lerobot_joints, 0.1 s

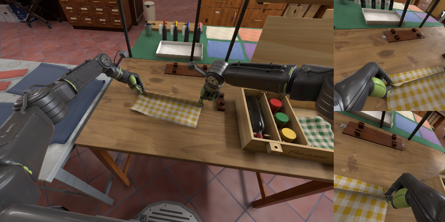R joints 95 20 -114 76 78 -60 91, 587 -79 26, -20 25 -95, 87 -40 -29, 0, tips 10 40 124, 18 49 125, 6 44 66, -10 42 59, -22 41 53. L joints 71 33 -72 42 110 -64 10, 626 209 27, -36 -62 -70, -93 13 36, 0, tips 9 -39 124, 17 -51 125, 6 -43 67, -10 -42 59, -22 -41 53. Torso joints 365. Base. Head 8 50. Camera 101 12 529, 63 9 -77, 14 -99 0
{"right_j1.pos": 94.6, "right_j2.pos": 19.9, "right_j3.pos": -113.9, "right_j4.pos": 76.1, "right_j5.pos": 78.3, "right_j6.pos": -60.0, "right_j7.pos": 91.3, "right_grip.pos": 0, "right_thumb_x.pos": 10.0, "right_thumb_y.pos": 40.3, "right_thumb_z.pos": 124.2, "right_index_x.pos": 18.4, "right_index_y.pos": 48.6, "right_index_z.pos": 124.9, "right_middle_x.pos": 6.4, "right_middle_y.pos": 44.0, "right_middle_z.pos": 66.3, "right_ring_x.pos": -10.3, "right_ring_y.pos": 41.5, "right_ring_z.pos": 58.6, "right_little_x.pos": -22.1, "right_little_y.pos": 41.2, "right_little_z.pos": 53.1, "left_j1.pos": 70.6, "left_j2.pos": 32.6, "left_j3.pos": -72.0, "left_j4.pos": 41.9, "left_j5.pos": 110.3, "left_j6.pos": -63.6, "left_j7.pos": 9.6, "left_grip.pos": 0, "left_thumb_x.pos": 9.4, "left_thumb_y.pos": -39.3, "left_thumb_z.pos": 123.9, "left_index_x.pos": 17.0, "left_index_y.pos": -50.9, "left_index_z.pos": 124.8, "left_middle_x.pos": 6.4, "left_middle_y.pos": -43.4, "left_middle_z.pos": 66.8, "left_ring_x.pos": -9.9, "left_ring_y.pos": -41.9, "left_ring_z.pos": 58.6, "left_little_x.pos": -21.6, "left_little_y.pos": -40.5, "left_little_z.pos": 52.8, "t1.pos": 364.8, "forward.pos": 0.0, "left.pos": 0.0, "turn_left.pos": 0.0, "pan.pos": 8.1, "tilt.pos": 50.0}

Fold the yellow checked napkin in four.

{"right_j1.pos": 94.7, "right_j2.pos": 20.0, "right_j3.pos": -113.9, "right_j4.pos": 76.2, "right_j5.pos": 78.2, "right_j6.pos": -60.1, "right_j7.pos": 91.3, "right_grip.pos": 11, "right_thumb_x.pos": 16.0, "right_thumb_y.pos": 28.3, "right_thumb_z.pos": 124.2, "right_index_x.pos": 14.4, "right_index_y.pos": 68.6, "right_index_z.pos": 125.9, "right_middle_x.pos": 6.4, "right_middle_y.pos": 43.0, "right_middle_z.pos": 74.3, "right_ring_x.pos": -10.4, "right_ring_y.pos": 40.4, "right_ring_z.pos": 61.9, "right_little_x.pos": -21.4, "right_little_y.pos": 39.1, "right_little_z.pos": 58.6, "left_j1.pos": 70.6, "left_j2.pos": 32.7, "left_j3.pos": -72.0, "left_j4.pos": 41.9, "left_j5.pos": 110.3, "left_j6.pos": -63.7, "left_j7.pos": 9.5, "left_grip.pos": 10, "left_thumb_x.pos": 16.4, "left_thumb_y.pos": -28.3, "left_thumb_z.pos": 123.9, "left_index_x.pos": 15.0, "left_index_y.pos": -65.9, "left_index_z.pos": 124.8, "left_middle_x.pos": 6.4, "left_middle_y.pos": -43.4, "left_middle_z.pos": 72.8, "left_ring_x.pos": -10.0, "left_ring_y.pos": -40.8, "left_ring_z.pos": 65.6, "left_little_x.pos": -20.7, "left_little_y.pos": -39.5, "left_little_z.pos": 59.3, "t1.pos": 364.8, "forward.pos": 0.0, "left.pos": 0.0, "turn_left.pos": 0.0, "pan.pos": 8.1, "tilt.pos": 50.0}
